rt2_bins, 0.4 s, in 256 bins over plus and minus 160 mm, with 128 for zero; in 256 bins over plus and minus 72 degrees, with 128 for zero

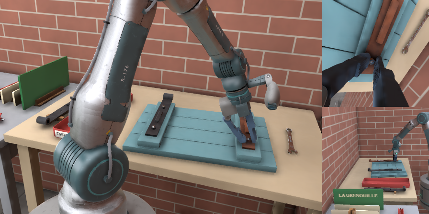R 412 -340 59, 7 -38 -92, 15 -91 38, 14. Base. Camera -460 -280 518, 88 23 -41, 27 -96 4

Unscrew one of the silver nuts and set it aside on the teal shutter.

0 128 129 125 128 129 128 230 128 128 128
